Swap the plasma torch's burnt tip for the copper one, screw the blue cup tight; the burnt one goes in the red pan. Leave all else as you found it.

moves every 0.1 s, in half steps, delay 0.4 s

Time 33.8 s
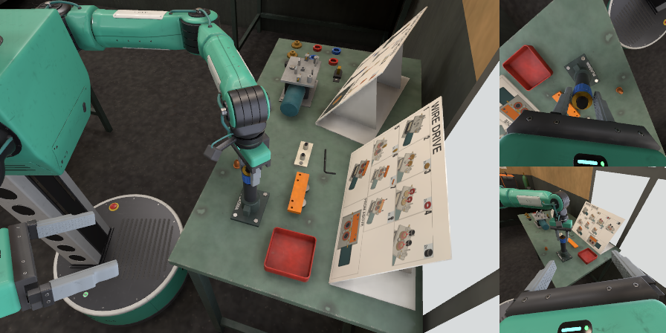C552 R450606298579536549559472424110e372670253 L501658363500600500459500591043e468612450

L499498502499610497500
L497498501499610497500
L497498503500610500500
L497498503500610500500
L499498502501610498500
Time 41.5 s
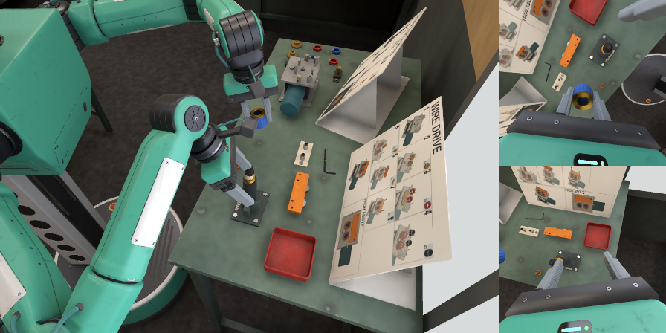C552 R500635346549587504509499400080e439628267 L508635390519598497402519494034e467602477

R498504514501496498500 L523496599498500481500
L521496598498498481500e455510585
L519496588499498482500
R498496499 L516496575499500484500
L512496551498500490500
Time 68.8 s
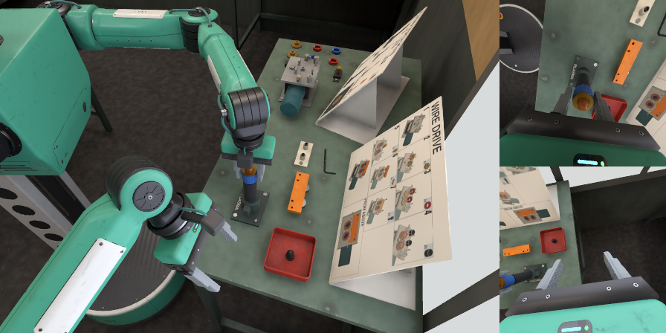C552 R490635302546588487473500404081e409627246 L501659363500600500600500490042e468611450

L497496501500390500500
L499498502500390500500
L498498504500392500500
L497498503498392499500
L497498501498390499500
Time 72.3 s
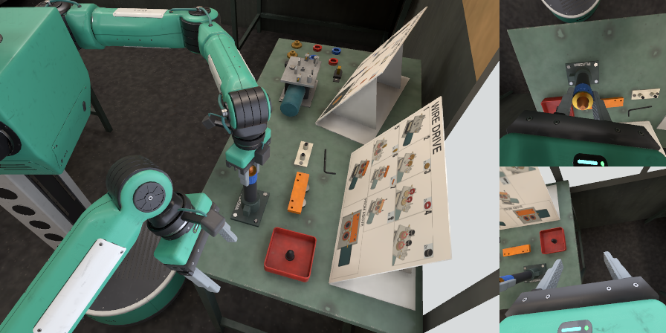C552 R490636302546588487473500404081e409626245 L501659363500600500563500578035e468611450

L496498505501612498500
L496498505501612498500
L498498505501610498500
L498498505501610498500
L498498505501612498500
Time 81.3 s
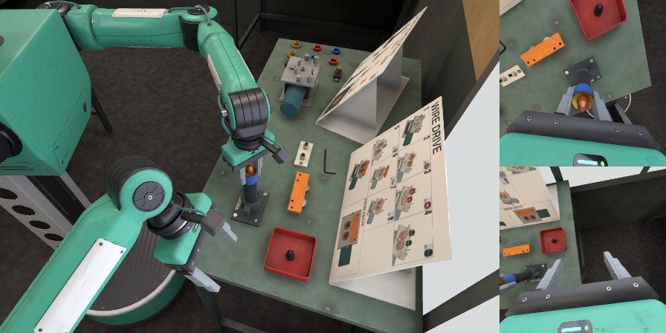C552 R490636302546588487473500404081e409627246 L501659363500600500416500445035e468610451

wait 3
L497498503500498500510
L497498503500498500508
hold
L499498502
L499498502498484499500
L497498501498444499500
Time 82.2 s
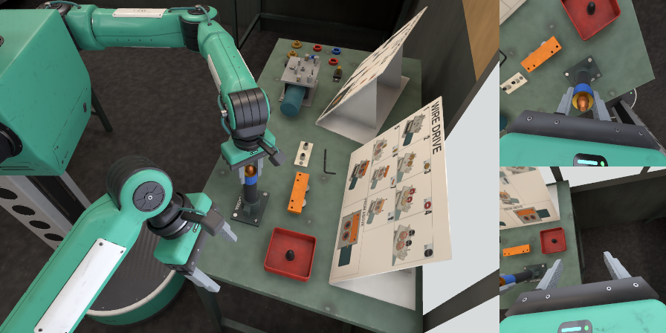C552 R490636302546588487473500404081e409627246 L501659363500600500414500449037e468610451

L497498501500410500500
L497498501500398500500
L497498501500398500500
L498498504500398500500
L498498504500396500500
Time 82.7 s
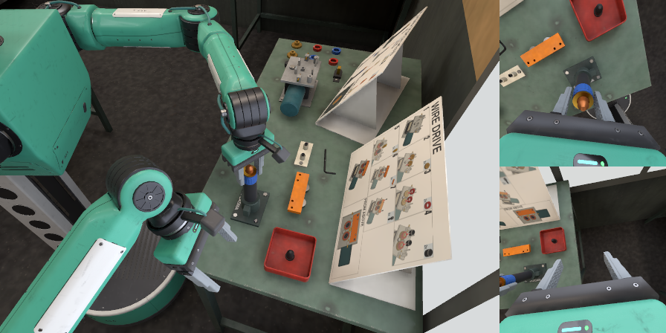C552 R490636302546588487473500404081e409627246 L501659364500600500425500434043e468610451

L498498504498396499500
L497498501498396499500
L497498501498398499500
L497498503499398502500
L498498504499396502500
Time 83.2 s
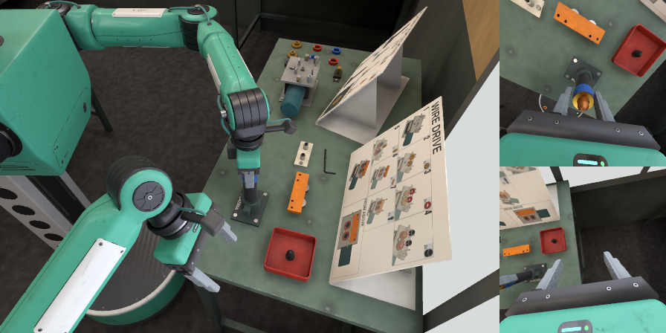C552 R490636302546588487473500404081e409627246 L501659363500600501512501401043e468610450

L498498504500412500500
L497498501501452498500
hold
L497498501498500499500
L498498504498502499460
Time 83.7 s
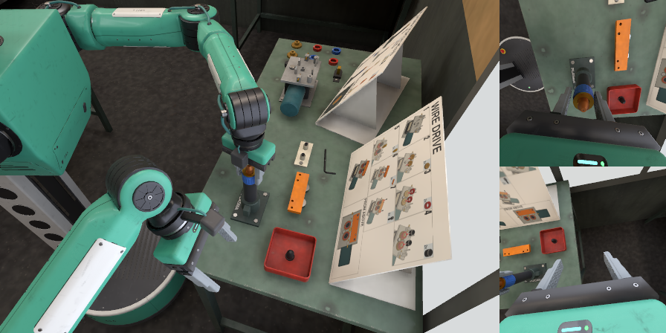C552 R490636302546588487473500404081e409627246 L501659363500600500589500454043e468610451

L498498504500500500460
L497498503500500500463
hold
L497498503500516500500
L497498503500550500500
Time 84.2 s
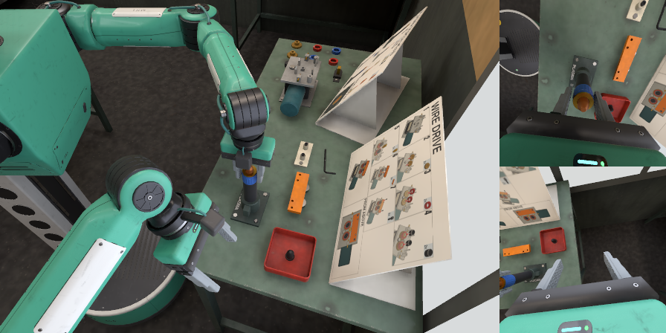C552 R490636302546588487473500404081e409627246 L501659363500600500596500474037e468609451

L497498503500580500500
L497498503500590500500
L497498503500592500500
L497498503500594500500
L497498503501584498500
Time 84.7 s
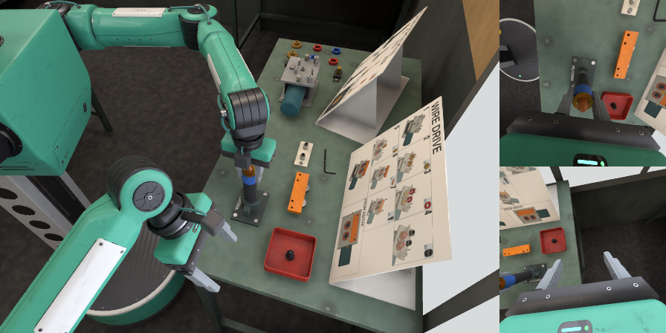C552 R490636302546588487473500404081e409627246 L501659363500600500591500458034e468609451

L497498503501562498500
L496498505501546498500
L496498505501540498500
L496498505501538498500
L496498505501538498500
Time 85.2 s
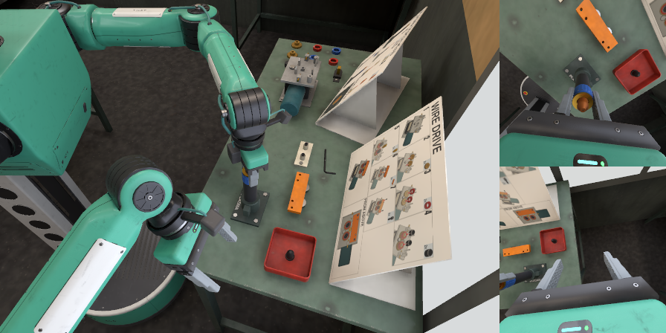C552 R490636302546588487473500404081e409627246 L501660363500600500531500405034e468610451

L496498505501538498500
L496498505501540498500
L496498505501536498500
L494498504501528498500
L497498503500490500500
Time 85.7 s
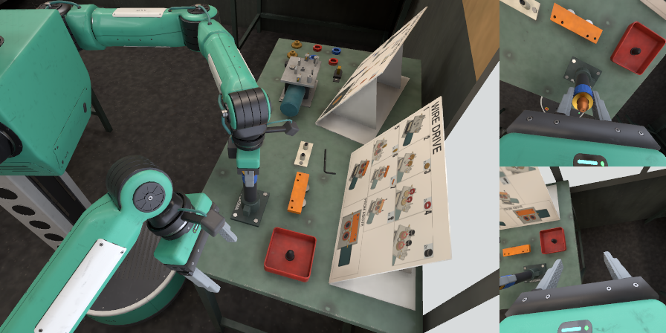C552 R490636302546588487473500404081e409627246 L501660363500600500494500400034e468610451

hold
hold
hold
hold
L497498503499518502500
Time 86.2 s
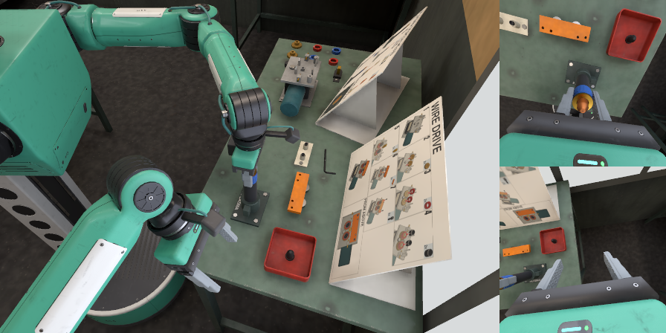C552 R490636302546588487473500404081e409627246 L502660363500600500478500403035e468609451

L497498503499532502500
L497498503500526500500
L498498504498514499500
hold
hold
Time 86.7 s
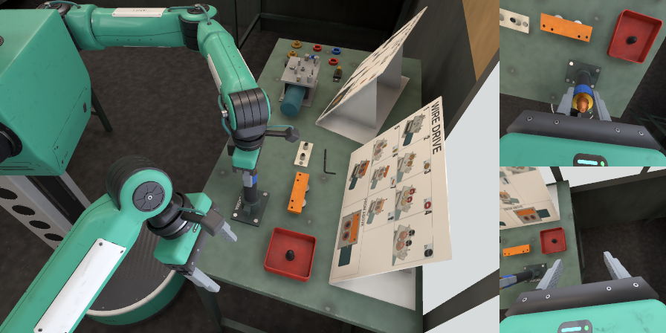C552 R490636302546588487473500404081e409627246 L501659363500600500474500403035e468609450

L499498502498504499521
hold
hold
hold
L497494503500502500504
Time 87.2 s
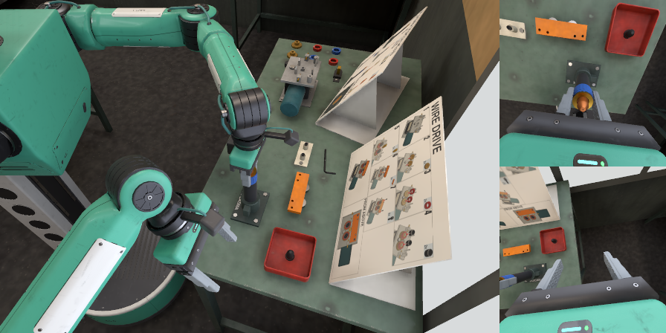C552 R490636302546588487473500404081e409627246 L501659363500600500467500406035e468610451

L497486503
L498472504500500500510
L498458504
L498446505497500497510
L495438511494500493500
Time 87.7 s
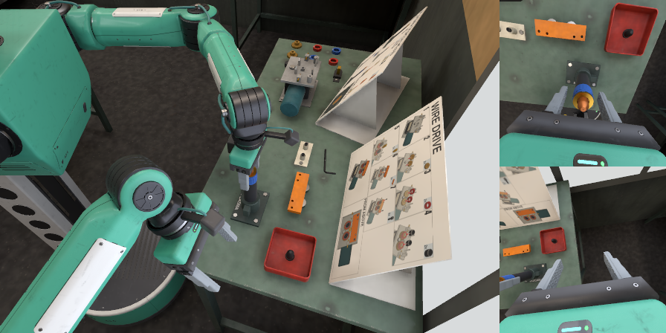C552 R490636302546588487473500404081e409627246 L501659363500600500465500406060e468610451

L493440525492500488506
L490446537489500480500
L487456547487500476505
L487464553486500474500
L484472559484500473505
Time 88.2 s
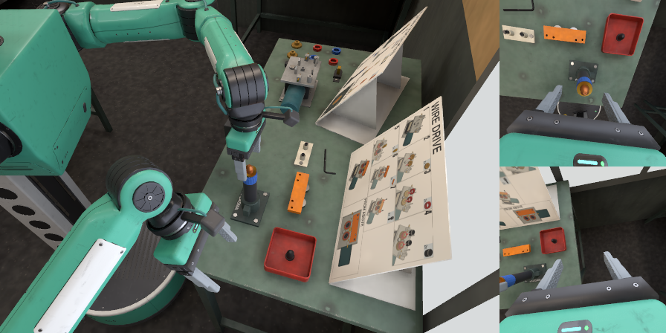C552 R490636302546588487473500404081e409627246 L501646365504600497465498406086e468604453

L483476561483500470500
L482480558484498473503
L483484552486498478500
L488488541490500482500
L492494527494500489500
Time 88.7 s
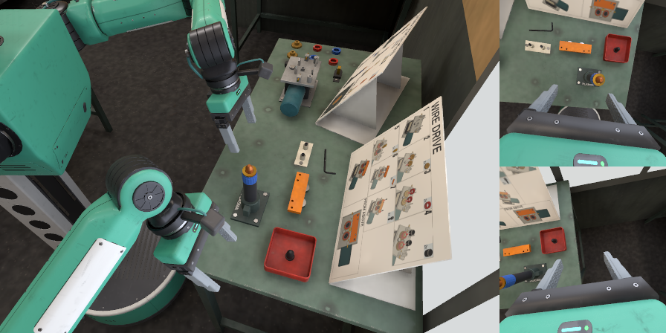C552 R490636302546588487473500404081e409627246 L498636378527595484464494407096e467599475

L495498515496500494500
hold
L498498504
hold
hold
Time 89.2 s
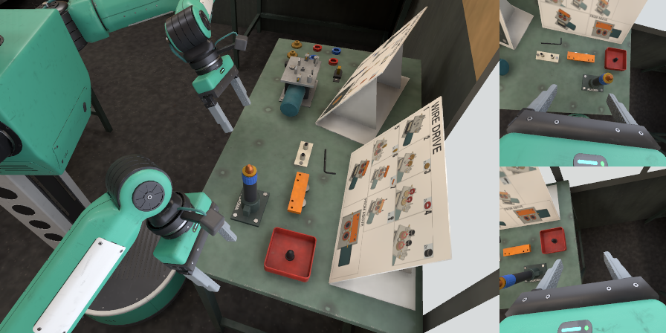C552 R490636302546588487473500404081e409627245 L495634389543587475464491407099e462600493

hold
hold
hold
hold
hold
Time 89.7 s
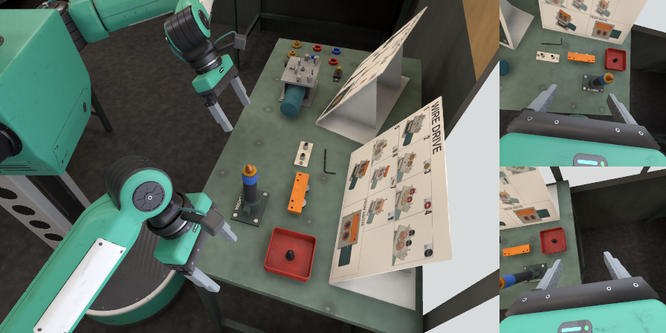C552 R490636302546588487473500404081e409627245 L495634389543586475464491407099e462600494

hold
hold
hold
hold
hold
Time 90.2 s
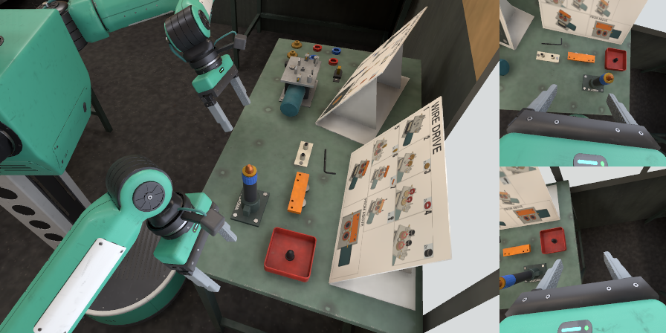C552 R490636302546588487473500404081e409627245 L495634389543586475464491407099e462600494

done
